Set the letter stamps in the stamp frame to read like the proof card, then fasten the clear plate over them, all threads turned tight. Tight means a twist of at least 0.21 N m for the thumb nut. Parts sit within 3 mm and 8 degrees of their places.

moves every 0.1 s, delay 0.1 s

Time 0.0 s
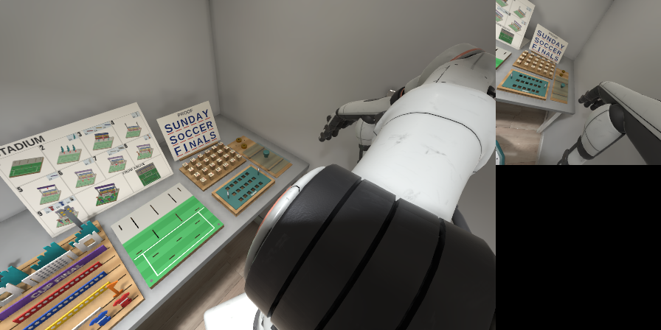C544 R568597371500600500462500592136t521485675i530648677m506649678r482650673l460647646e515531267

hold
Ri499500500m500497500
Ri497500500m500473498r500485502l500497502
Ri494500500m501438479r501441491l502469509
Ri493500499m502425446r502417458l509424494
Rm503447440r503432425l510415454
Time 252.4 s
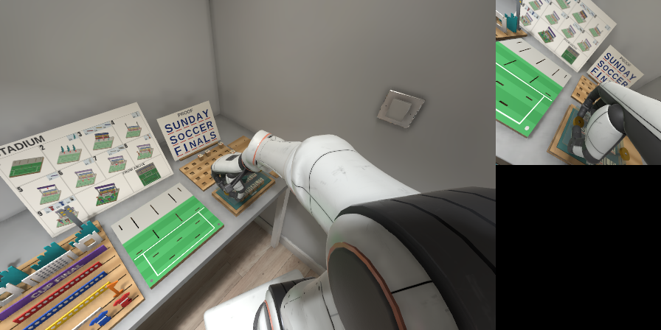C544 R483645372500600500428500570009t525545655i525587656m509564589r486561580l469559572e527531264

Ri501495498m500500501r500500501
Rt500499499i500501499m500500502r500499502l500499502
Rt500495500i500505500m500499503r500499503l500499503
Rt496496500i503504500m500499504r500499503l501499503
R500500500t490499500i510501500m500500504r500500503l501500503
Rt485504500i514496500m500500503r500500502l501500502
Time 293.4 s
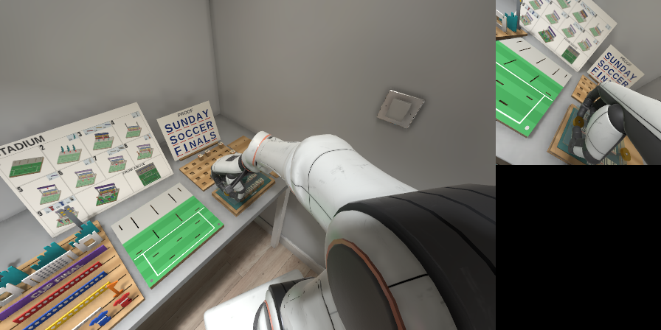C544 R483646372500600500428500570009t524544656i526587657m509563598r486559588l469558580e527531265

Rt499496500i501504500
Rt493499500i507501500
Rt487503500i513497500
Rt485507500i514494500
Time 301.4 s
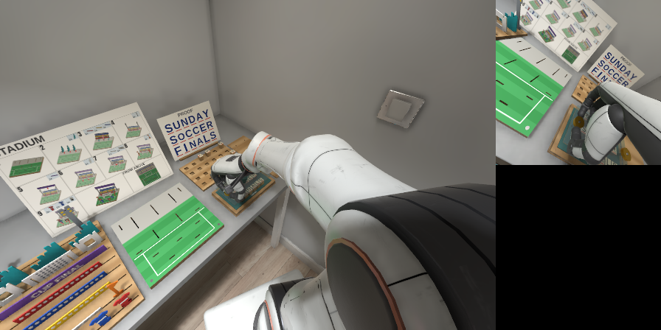C544 R483646372500600500428500570014t525541655i526590656m509563598r486559588l469558580e527531265

Rt485504500i514496500
Rt486507500i513494500
Rt492507500i506494500
Rt500507499i500493499
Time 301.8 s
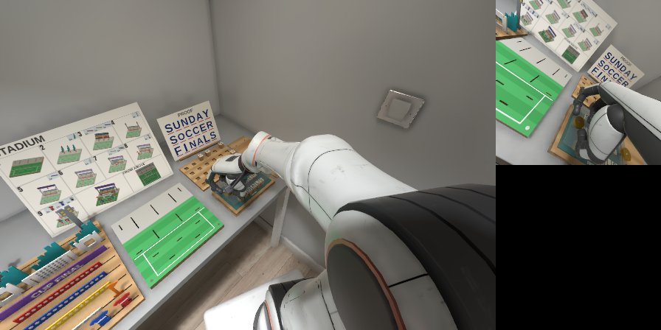C544 R483646372500600500428500570005t507548655i542585657m509563598r486559588l469558580e527531265

Rt505508499i496492498
Rt506508499i495492498
Rt506505499i496495498
Rt507504499i496496498
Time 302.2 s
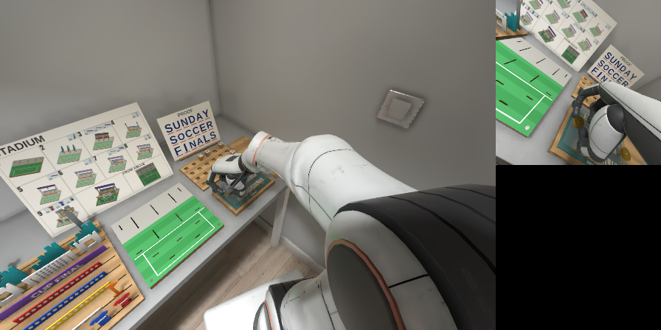C544 R483646372500600500428500570000t509551655i539581657m509563598r486559588l469558580e527531265

Rt508503498i494497497
Rt509503498i493497497
Rt511503498i493497497
Rt511504498i493496497
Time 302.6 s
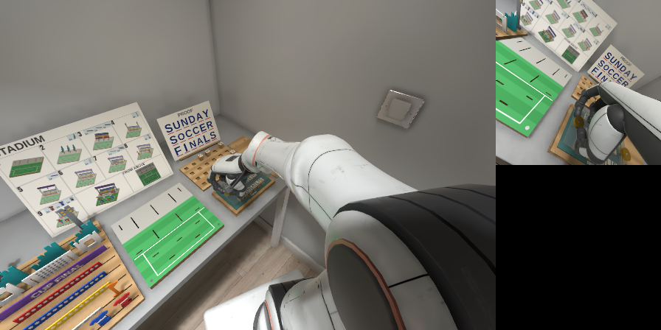C544 R483646372500600500428500570006t514547655i533585657m509563598r486559588l469558580e527531265

Rt511505497i494495497
Rt510506497i496494497
Ri498494497
Rt504499499i499502499
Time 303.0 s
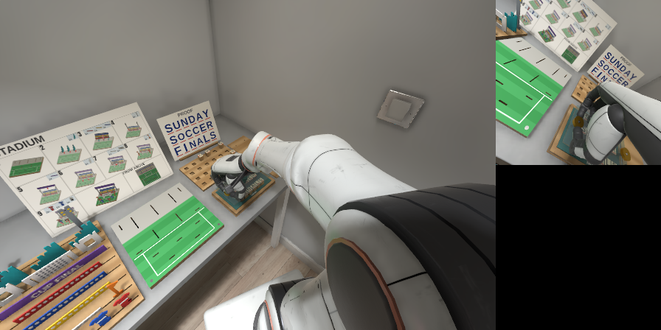C544 R483646372500600500428500570010t523544655i526587657m509563598r486559588l469558580e526531265

Rt502496500i499504500
Rt500497500i502504500
Rt493499500i507501500
Rt487503500i513497500
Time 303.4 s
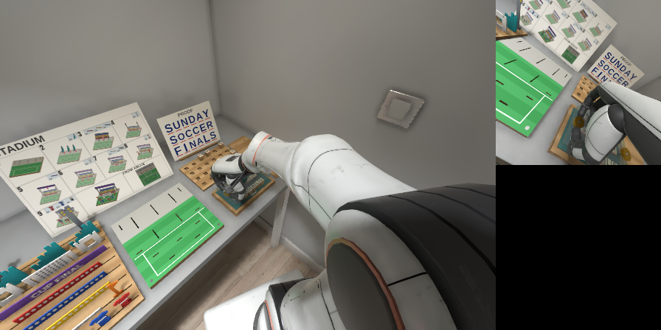C544 R483646372500600500428500570015t522540655i528591656m509563598r486559588l469558580e527531265

Rt485507500i514494500
Rt489507500i508493500
Rt497507499i502493499
Rt503507499i497493498
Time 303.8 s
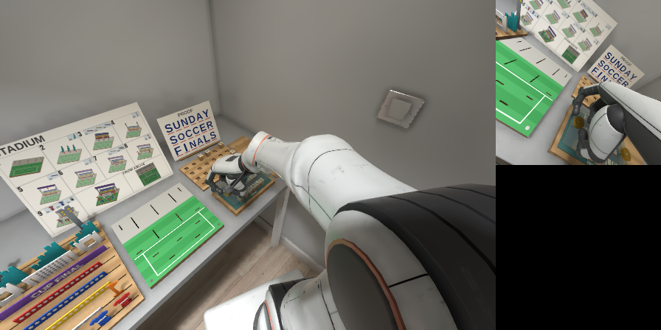C544 R483646372500600500428500570003t507548655i541583656m509563598r486559588l469558580e527531265

Rt506508499i495492498
Rt507506499i496495498
Rt507505499i496495498
Rt508504498i495496497
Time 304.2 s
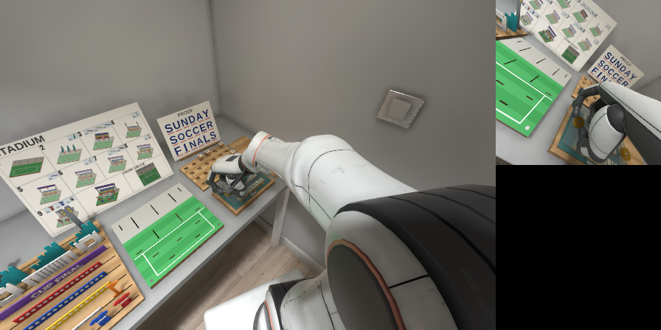C544 R483646372500600500428500570001t509550655i539582657m509563598r486559588l469558580e527531265

Rt509503498i494497497
Rt510503498i493497497
Rt511504498i493496497
Rt511505497i493495497
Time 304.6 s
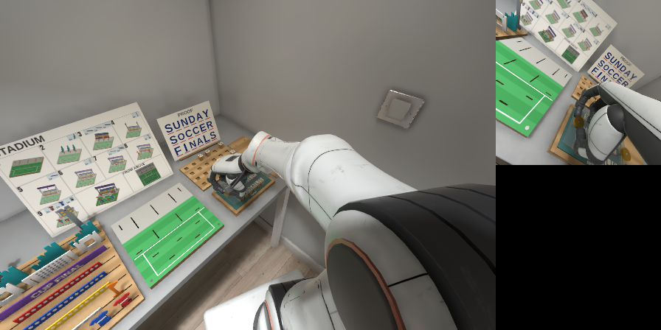C544 R483646372500600500428500570007t516546655i532586657m509563598r486559588l469558580e526531265

Rt509506497i494494497
Rt507507497i496494497
Rt503499500i498501500
Rt502496500i500504500
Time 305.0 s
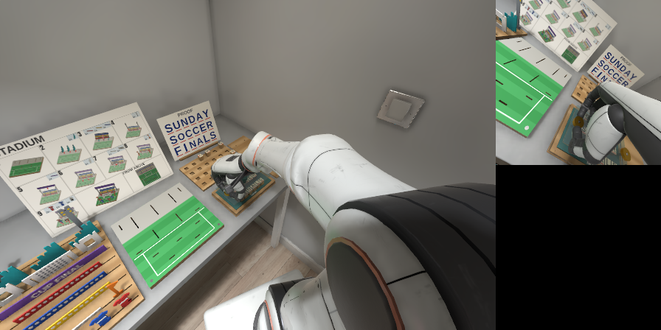C544 R483646372500600500428500570010t524544655i525587657m509563598r486559588l469558580e526531265

Rt500496500i500505500
Rt496498500i505503500
Rt489501500i510499500
Rt485505500i514495500
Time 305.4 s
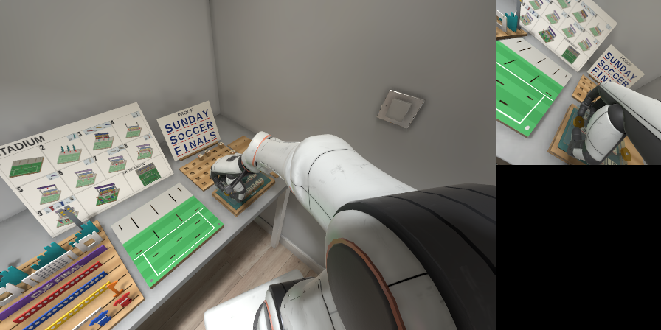C544 R483646372500600500428500570015t519541655i531591657m509563598r486559588l469558580e527531265

R501500500t486507500i511493500
Rt494507500i505493500
Rt501507499i499493498
Rt506508499i496492498
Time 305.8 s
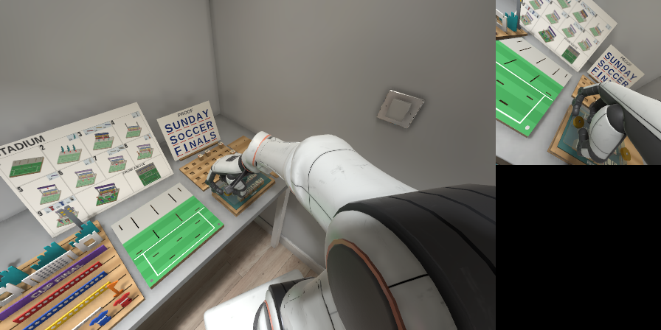C544 R483646372500600500428500570001t508550655i541582656m509563598r486559588l469558580e527531265

Rt507506499i496494498
Ri496495498
hold
Rt506504499
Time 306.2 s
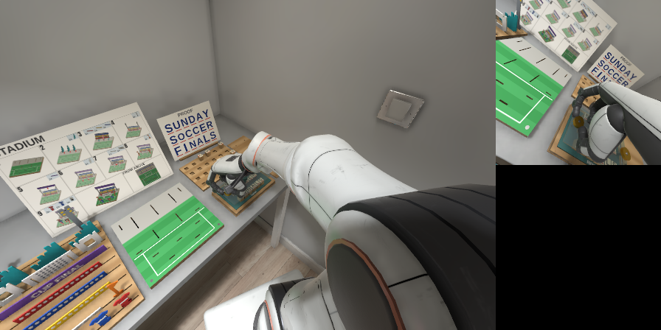C544 R483646372500600500428500570000t510551655i539581656m509563598r486559588l469558580e526531265

Ri496496498
Rt506504499
Rt506504498i496496497
Rt506504498
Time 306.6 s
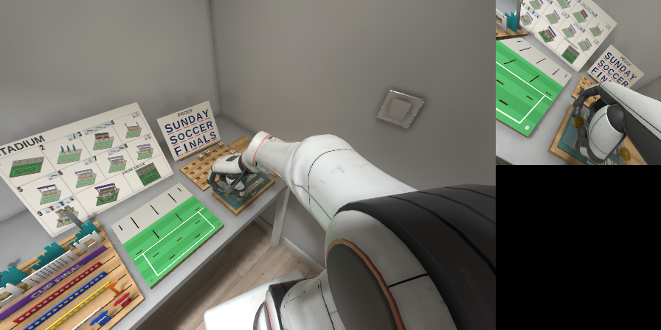C544 R483646372500600500428500570002t511549655i537583657m509563598r486559588l469558580e527531265

Ri497495497
Rt501499500i499500500
Rt499497500i501502500
Rt498496500i502504500
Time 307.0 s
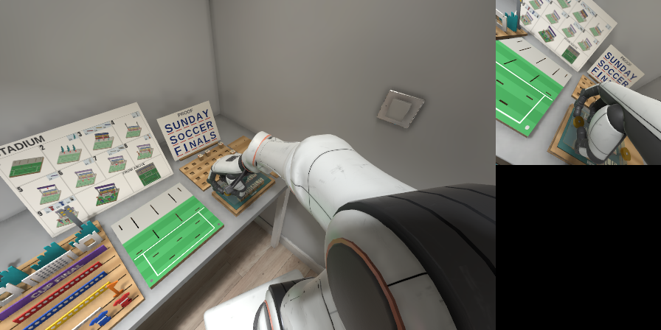C544 R483646372500600500428500570005t512547655i537584657m509563598r486559588l469558580e526531265

Rt498497500i503503499
Rt497499500i503501500
Rt496501500i503498500
Rt496503500i503497500
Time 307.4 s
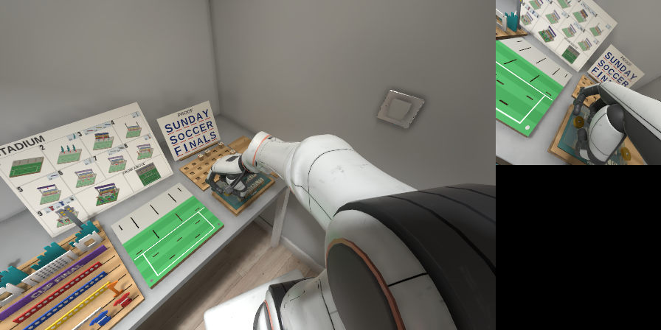C544 R483646372500600500428500570007t508546654i541586656m509563598r486559588l469558580e527531265

Rt498503500i501497500
Rt502505500i499495499
Rt505507499i495493498
Rt506508499i495493498
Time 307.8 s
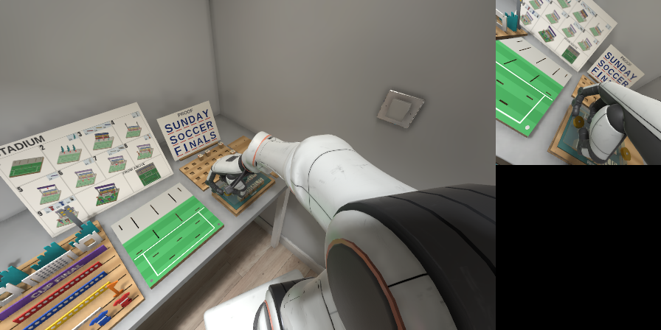C544 R483646372500600500428500570000t508551654i540581656m509563598r486559588l469558580e526531265

Rt506505500
hold
Rt505504499i497495498
Rt505504499
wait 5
Rt503503499i497496498
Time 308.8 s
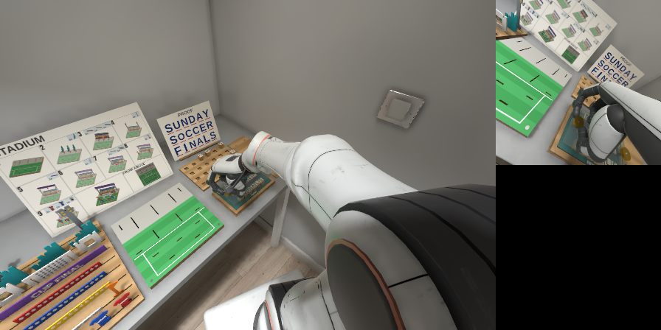C544 R483646372500600500428500570000t510551655i539581657m509563598r486559588l469558580e526531265

Rt500499500i500500499
Rt497496500i503503500
Rt499495500i502504500
Rt504493500i497506500
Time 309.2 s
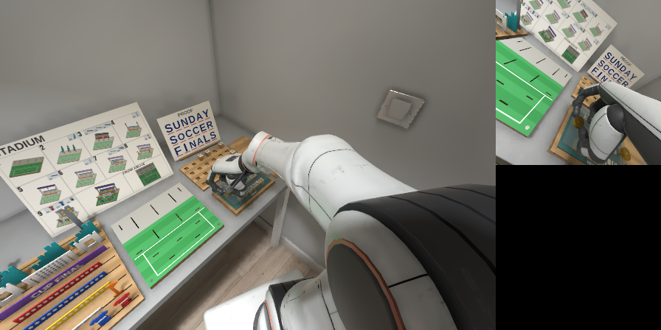C544 R483646372500600500428500570004t508548655i541584656m509563598r486559588l469558580e527531265

Rt511492500i490507500
Rt514494500i486506500
Rt499501500i501500500
Rt500501500i500501500m500499503r500499502
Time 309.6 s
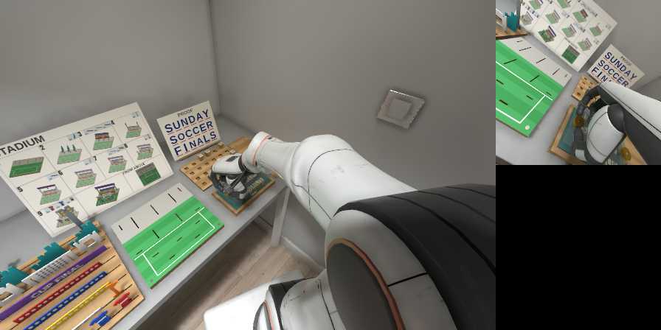C544 R483646372500600500428500570014t519541655i530591656m509563598r486559588l469558580e527531265

Rt505499500i495502500m500499507r500498505l500500502
Rr500498505
R500500500t505506500i495496500r500499504l501498504
R500500501499501500500t501506500i499490501
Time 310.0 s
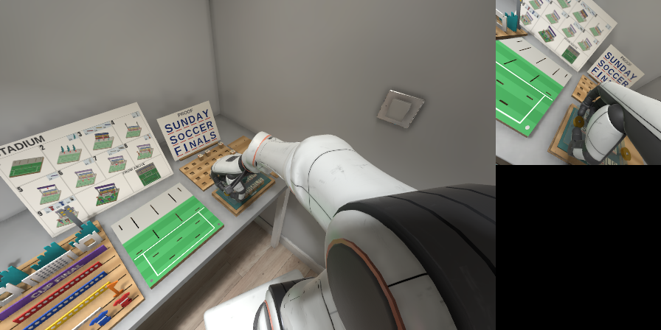C544 R483646372500600500428500570013t524542655i525591656m509562605r486557593l469557582e527531265

hold
R500501500500501500500t501501499i500500499
R501502500500504500500t501510495i501495495m500500497r500501497l500500498
R501502500500509500500t502517492i502488493m500500495r500500496l500500496
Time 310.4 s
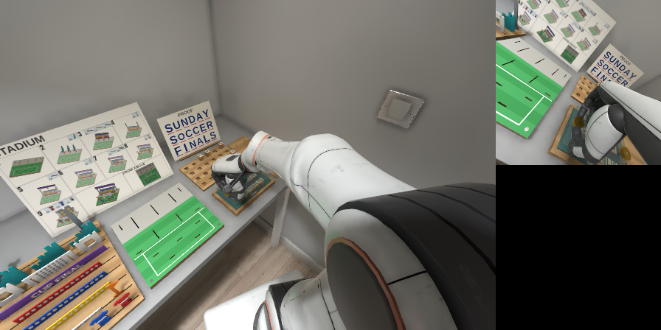C544 R483646372500600500430500571010t524544655i525587656m509562605r486557594l470556584e527531265

R501500500500513500500t502518492i503485493r500500496l501501496
R501499499500515499500m500500495r500500496l501501496
R501500499500515499500t503518493i503484493m500500496r500500496l501501497
R500499500501515500500m500500496r500500496l500501497
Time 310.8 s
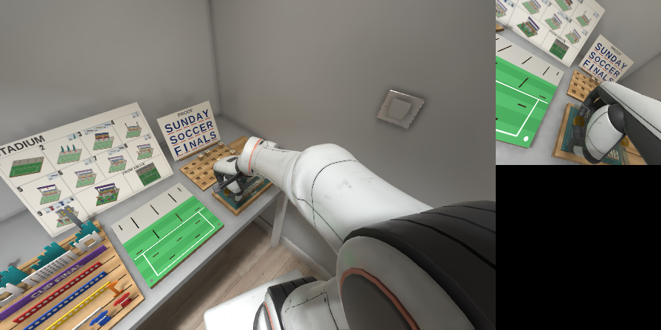C544 R483647372500600499445501584007t523546654i526587655m509562598r486557588l470557579e528531261

R501500500500515500500m500500496r499501496l500501497
R501500500500514499500m500500496r499501496l500501497
R501500500500513499500m500500496r500501496l500501497
R500500499500514500500m500501496r500501497l500501497
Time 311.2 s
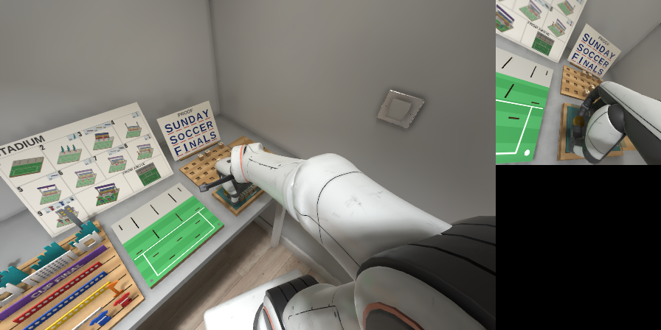C544 R483647372500600499466501594007t524546654i526586655m509562592r486558583l469559574e531532258

R501500499500514500500
R501500500500514499500m500502498r499502498
R501500500500515499500
R501500500500516500500
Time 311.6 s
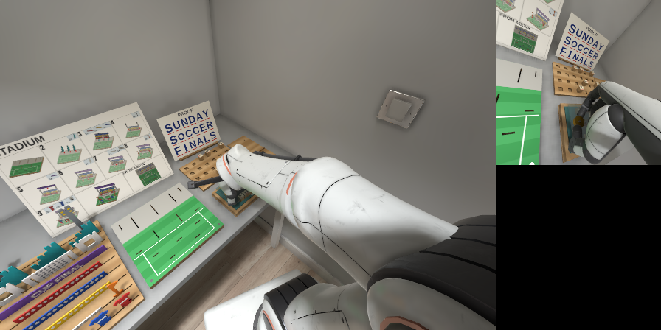C544 R483647372500600499487501599008t523546654i526587655m509564589r486559580l469559572e533532259

R501500500500516500500r500502499
R501499500500512499500
hold
hold
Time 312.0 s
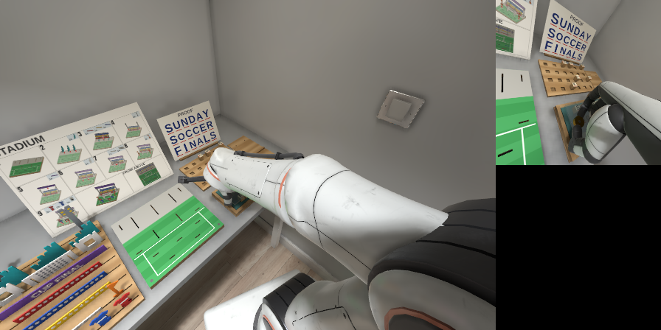C544 R483647372500600500504500600008t524546654i526587656m509564589r486561579l469559572e534532261

hold
R500500500t502513495i501489495
R500500500500499500500t501504499i501496499
R500500500500498500500t500499500i501500500
R501500500500497500500t500499500i500501500
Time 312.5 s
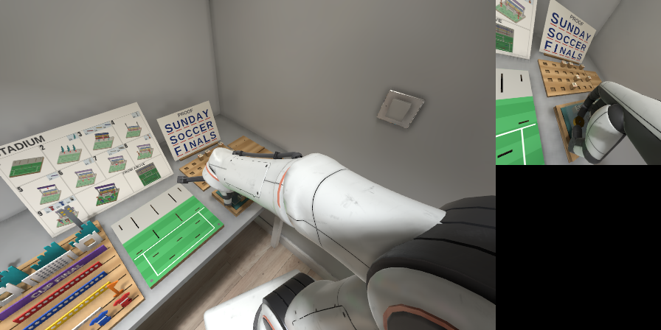C544 R483646372500600500503500600009t524545655i526587656m509564589r486561579l469559572e534532261

R500501500499492500500t500499500i500502500
R500501500499485500500t500498500i499502500
R500500500500482501500t500497499i500503500
R500500500500484501500
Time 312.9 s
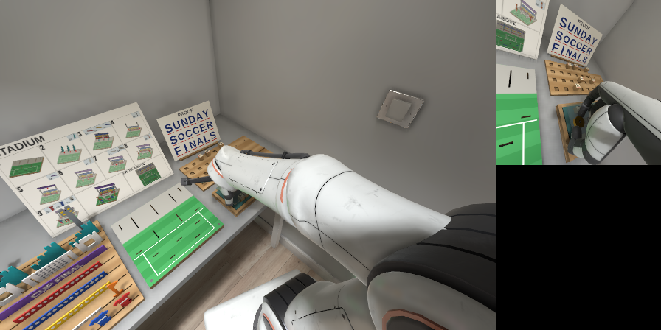C544 R483647372501600499490501600012t524543655i526589655m509564589r486561579l469559572e533532260

R501500500500486501500i500502500
R501500501500487500500
R500500501500487500500
R500500500500486501500
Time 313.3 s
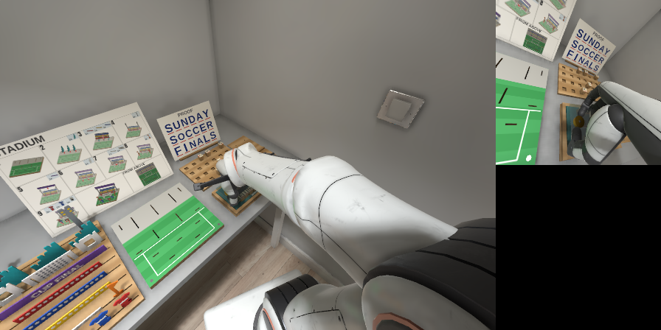C544 R483646372501600499466501594016t524541654i525592655m509564589r486561579l469559572e531532259

R500500500500486501500r501500500l499500500
R500500500500487501500i500500501
R500500500500487500500
R500500500500484500500r499500500l501500500
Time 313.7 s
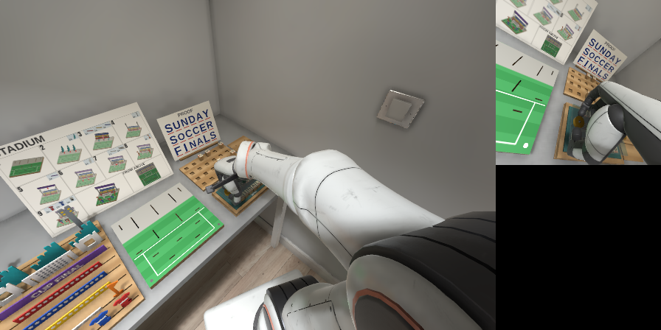C544 R483646372500600500448500585016t524541654i525592656m509564589r487561579l468559572e529531260

R499500500499481501500
R499500501499478501500
R499500501500476501500
R500500501500474501500i500499500
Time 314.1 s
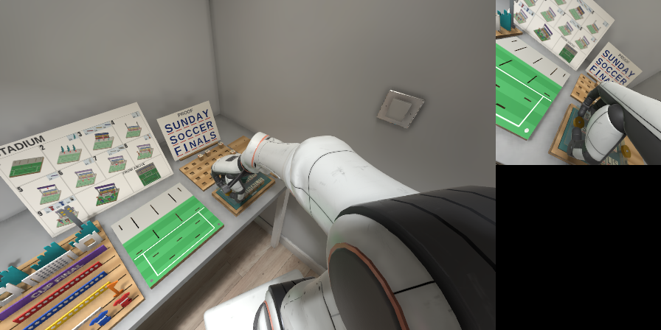C544 R483646373500600500425500566016t524541654i525592656m509564589r486561579l468559572e526530268

R500500500500473500500
R500500500499473500500
R500500500499473500500t500501501
R500500500499473501500
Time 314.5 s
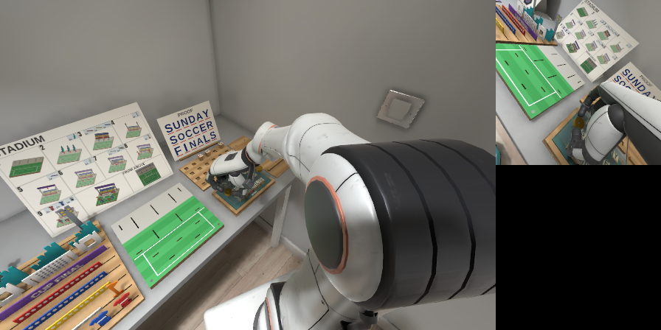C544 R482646373500600500405500531016t524540654i525591656m509564589r486561579l468559572e524530280

R500500500499474500500
R500501500499479500500
R500501500499489500500t499501500
hold
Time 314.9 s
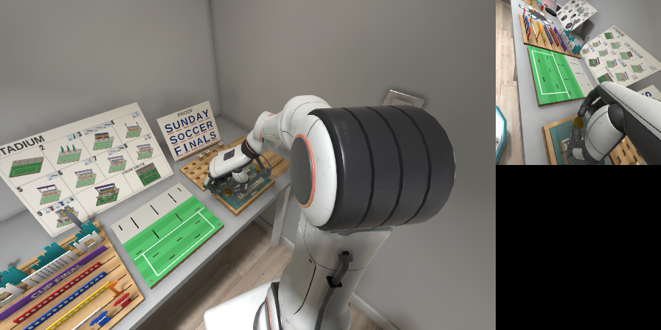C544 R482647373499600500400499498015t524541655i525591656m509564589r486561579l468559572e523531289

Rt499502499
hold
Rt501501500i500496501m500497516r500496514l502496512
Rt501500500
R501499499500501500500i500496500r500498511
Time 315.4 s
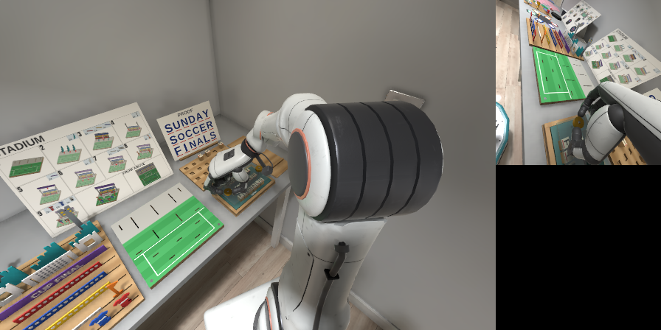C544 R482647373499600500400499498012t524541655i525588656m509561599r486557588l470556579e523531290

Ri500495500
R501500500500506499500i500498500
R501500500500516499500t501507498i501495497m500501499r500500499l500500499
R501500499500524500500t502514495i502489494m500500496r500500496l500501497
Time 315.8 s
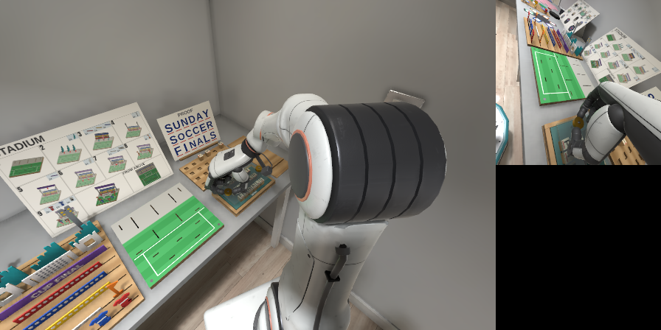C544 R482646373500600499400500502011t524541655i525586657m509561605r486557594l470555584e523531289

R502500499501527500500t503520492i503484491m500500495l501501496
R501499499501527500500t503518493i503484492m500500495r500500496l501501496
R501499499501527500500t503518493i503483492m500500495r500500496l501501496
R501499499501527500500m500500496r500500496
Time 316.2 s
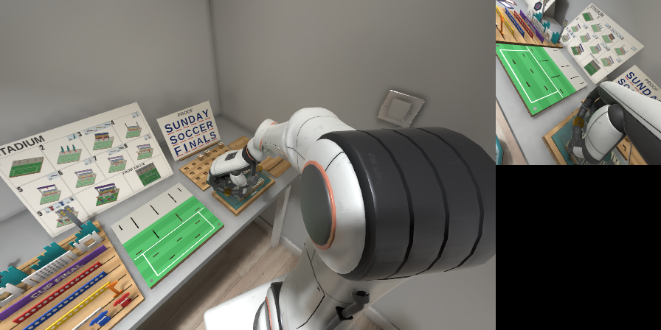C544 R482647373500600499410500543008t524544654i526585655m509562599r486557589l470556580e525530274

R501499498501527499500m500500496r500501496l500501497
R501500498501525499500m500500496r500501496l500501497
R501500499501522499500m500500496r500501496l500501497
R501500499500519499500m500501496r499501496l500501497
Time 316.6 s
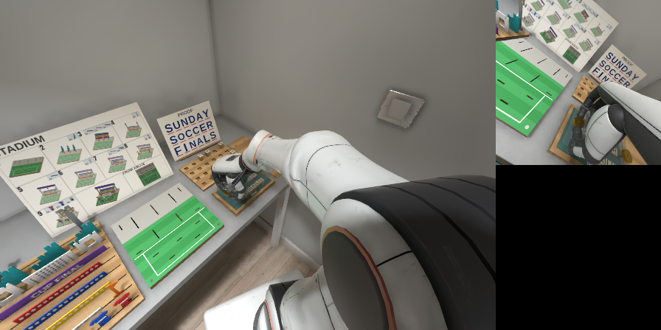C544 R483647373500600499430501571008t524544654i526585656m509562594r486558584l470558576e526531265

R501500499501517500500
R501500499501515500500m500502498r499502498l500501498
R501500499500514499500
R501500499500513499500
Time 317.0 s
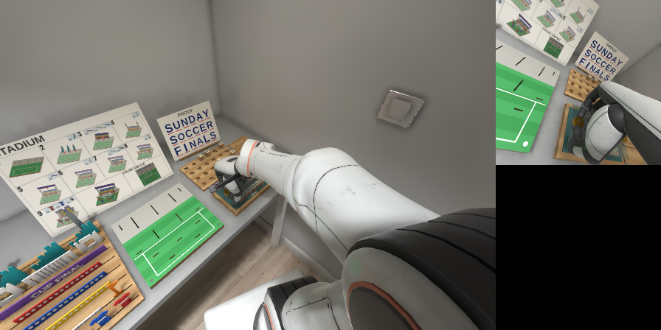C544 R483647372499600499453500588008t524544654i526585656m509564590r486559580l469559573e530532259

R500500499500513499500r500502499
R500500499500513499500
R501500499500514499500
R501500499500514499500
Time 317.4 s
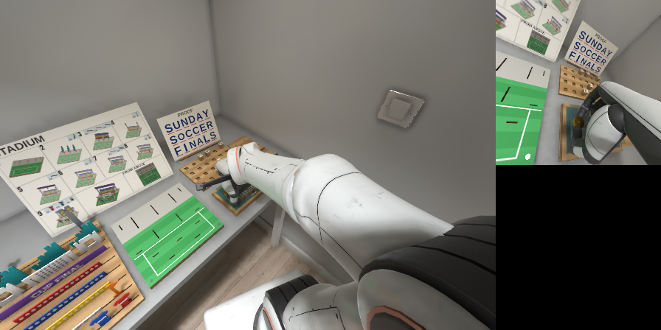C544 R483646372500600499472501596009t524544654i526585656m509564589r486561579l469559572e532532258

R501500499500515499500
R501500499500517499500
R501500499500519499500
R501500499501513499500
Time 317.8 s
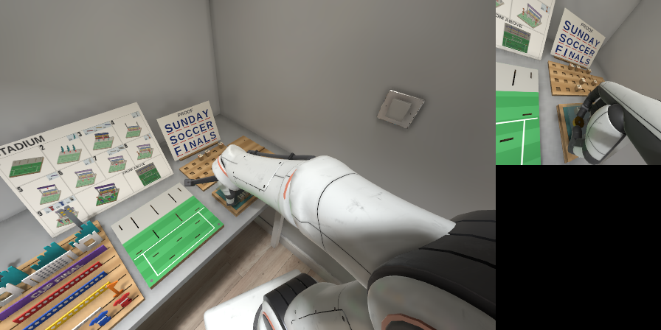C544 R483646372499600499492501600009t524544654i526585656m509564589r486561579l469559572e533532260

hold
R501500500500501500500
hold
Rt503516494i502486494
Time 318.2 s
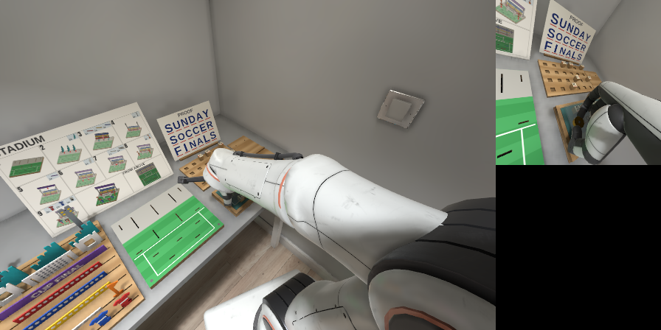C544 R483647372499600500504500600009t524544654i526585656m509564589r486561579l469559572e534532261

Rt501507498i501494498
R500500500500499499500t500499500i501500500
Ri500501500
R500501499499498500500t500499500i500501500
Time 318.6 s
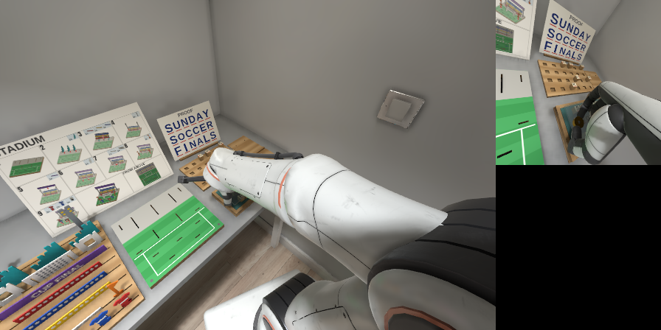C544 R483646372500600500503500600010t524543655i526586656m509564589r486561579l469559572e534532261

R500501499499492501500t500498500i499502500
R500501500500486500500t500496500i500503500
R500501500500483500500i500503500
R500500500500484500500t500499499i500503500
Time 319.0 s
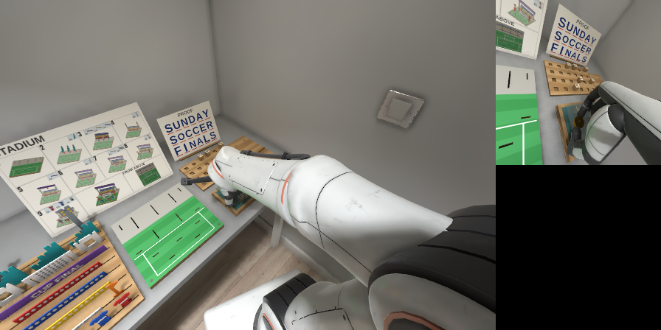C544 R483647372500600499489501599015t524540655i526589655m509564589r486561579l469559572e533532259

R501500500500485501500
R501500501500486501500t500501500
R501500501500487501500i499501501r501500500l499500500
R500500501500487500500
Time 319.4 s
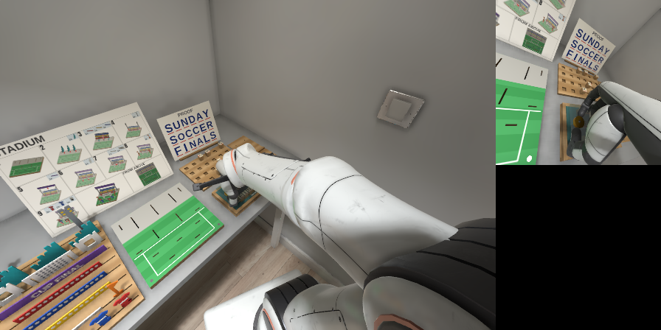C544 R483647372500600500467500594016t524540654i526591655m509564589r486561579l469559572e531532258

R500500500500487500500
R500500500500487501500i500500501r499500500l501500500
R499501500500487501500
R499501500499485500500
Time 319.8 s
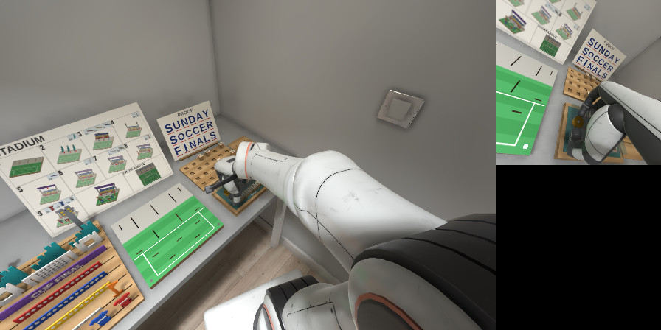C544 R483646372500600500449500586016t524540654i525591656m509564589r486561579l468559572e529531260

R499501500499482500500
R500501500499479501500
R499500500500476501500
R499500500500474501500i501500501
